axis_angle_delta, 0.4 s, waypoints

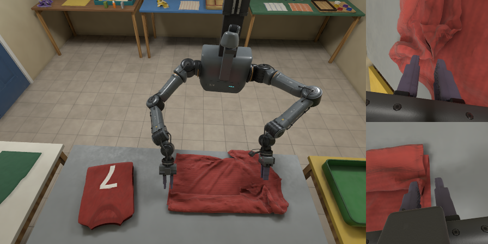R 770 -269 840, 71 10 -69, 14 -99 0, 26. L 654 264 858, 72 6 -69, -69 -5 -72, 26. Base. Camera 1213 -123 1937, -64 -9 -76, -13 99 0

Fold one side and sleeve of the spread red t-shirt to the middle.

right position: 0.0 0.0 9.8; gripper: 2.6
left position: 0.0 -0.1 9.7; rotation: 0.28 0.96 0.10 0.1
base: 0.0 0.0 0.0
